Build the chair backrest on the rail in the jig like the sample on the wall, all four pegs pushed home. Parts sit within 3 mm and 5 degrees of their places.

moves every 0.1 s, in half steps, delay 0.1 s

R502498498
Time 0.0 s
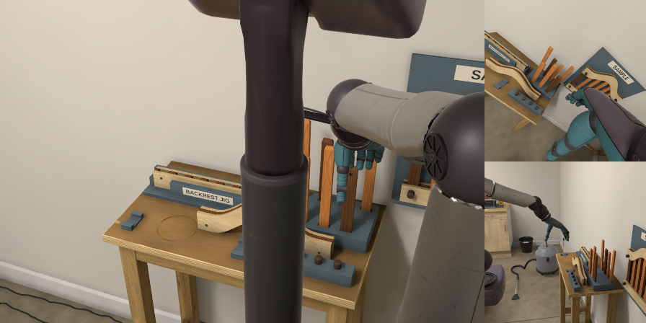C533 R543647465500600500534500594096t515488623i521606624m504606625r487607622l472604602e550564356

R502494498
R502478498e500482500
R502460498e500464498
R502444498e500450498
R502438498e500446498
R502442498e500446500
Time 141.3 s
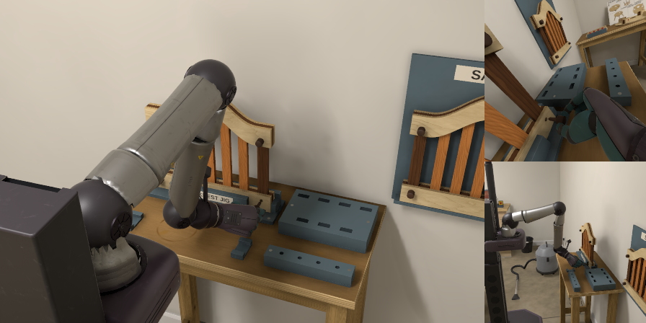C533 R502726547532553579593500462005t516532624i516560625m507545563r490542556l478542551e481618505

R500500502
R501502504
R501502508
R501500508
R503498508
R503498508
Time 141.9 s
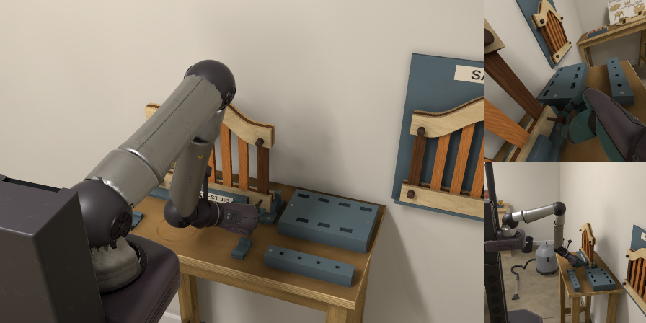C533 R502726549532553579593500462005t516532624i516560625m507545563r490542556l478542551e480618505

R505498507
R505498507
hold
hold
hold
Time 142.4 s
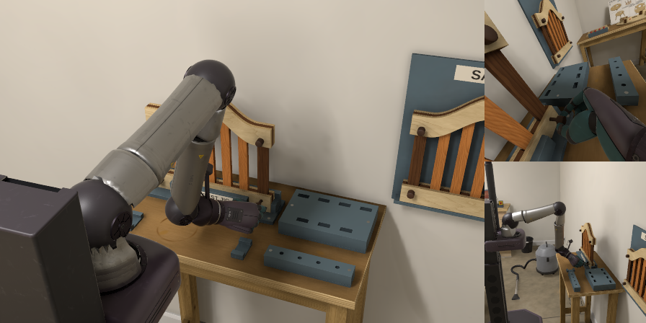C533 R503726550532553579593500462005t516532624i516560625m507545563r490542556l478542551e480618505

hold
R500500502t502514496i502486495
R503500508t502515495
R506500513i502484494
R508500517t501515495
R509498519
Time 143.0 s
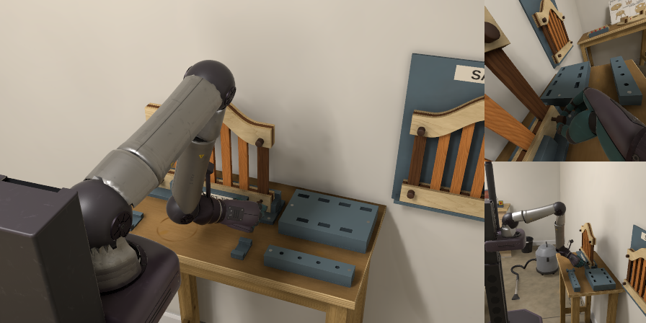C533 R503726552532553579593500462004t516533624i516560625m507545563r490542556l478542551e480618505

R508498517
R506498515
R506498511
hold
hold
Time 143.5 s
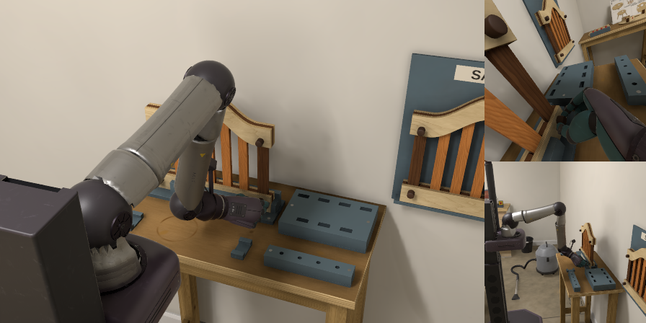C533 R505726556532553579593500462004t516533624i516560625m507545563r490542556l478542551e480618505

hold
Rt501511497i502488496
Rt501504499i501496499
R500498498t500499500i500501500
Rt500497500i499503500
R497500490t500495500i499505500
R493500481t500493500i500507500m500499505r500500503l500498504
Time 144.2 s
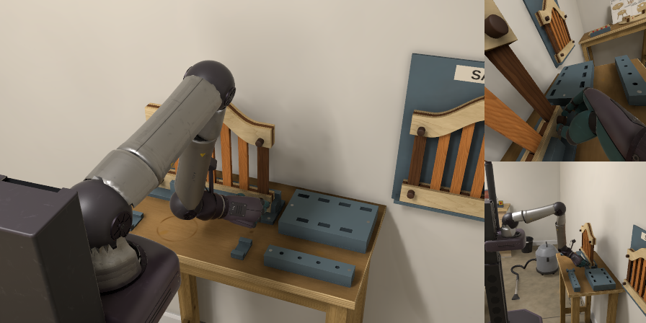C533 R504726555532553579593500463011t515529624i515564626m507545563r490542556l478542551e480618505

R487496463498500500500t500496500r500499504l500499503
R483488448494498501500i500503500m500499508r500498507l501498506
R486468439484492500500m499500506r500499504
R492450437472488500500m500500503r500501503l500500503
R495436436462484501500m500500502r500500502l500500502
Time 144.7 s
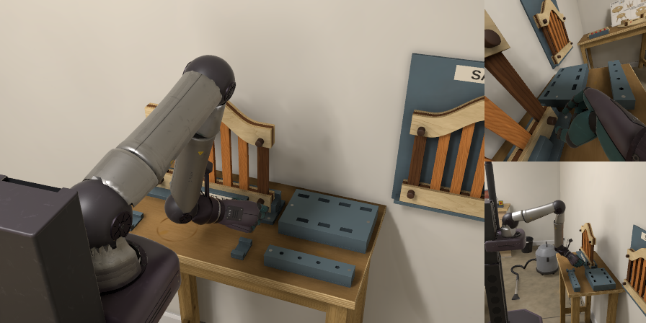C533 R502723546529559576594498466016t515526624i515569626m506543571r490541563l479539557e480612503

R496430438456482502500m500500502r500500502l500500502
R496428438456480502500
R496428438456480502500m500501502r500499501
R496428438456482502500r500499501
R496430438456482502500m500500501
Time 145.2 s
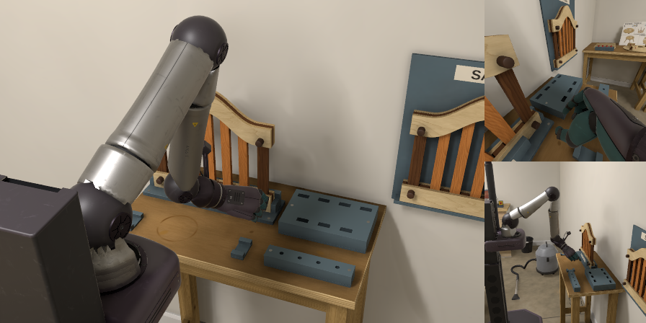C533 R501708532519581555598490482016t515526624i515569626m507544574r490540565l478539559e476588491

R496430440456482502500
R496430440456482502500
R496430440456482502500
R496432442456482502500
R495442450462482501500
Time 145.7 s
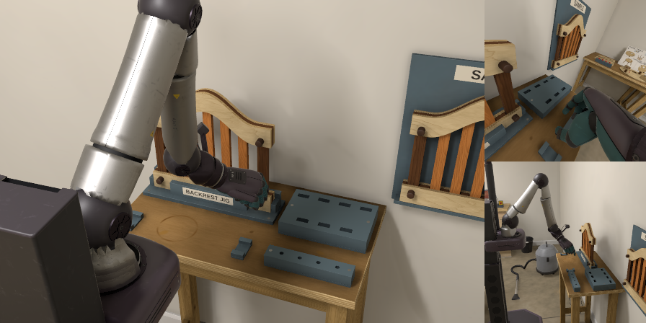C533 R500696520513594533599488496016t515526624i515569626m507543574r490540566l478539559e466569475

R497454460470486502500
R497472474480490503500
R498484486490496501500
hold
hold
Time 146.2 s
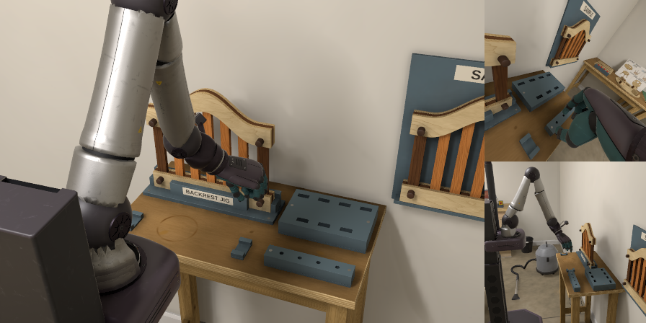C533 R499690515511597520599488504016t515526624i515569626m507543574r490540566l478539559e460562468

hold
hold
hold
hold
hold
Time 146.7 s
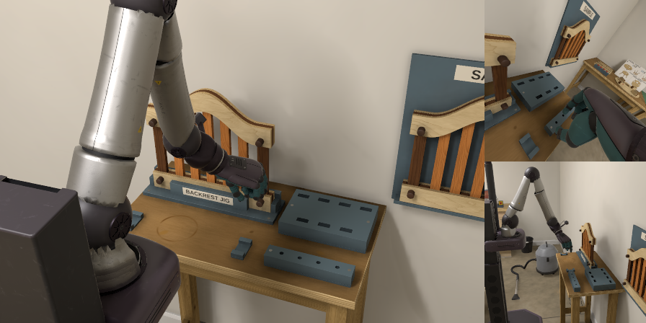C533 R499690515511597520599488504016t515526624i515569626m507543574r490540566l478539559e460562468

hold
hold
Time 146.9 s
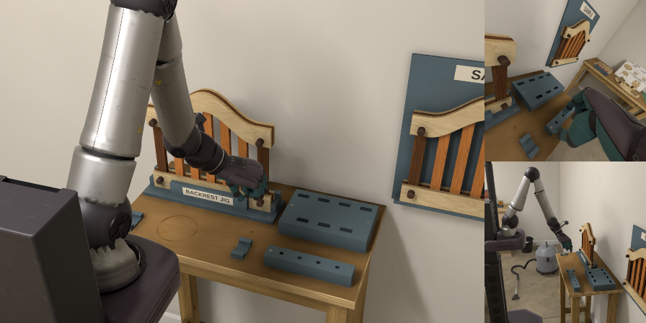C533 R499690515511597520599488504016t515526624i515569626m507543574r490540566l478539559e460562468

hold
hold
R500500498
done
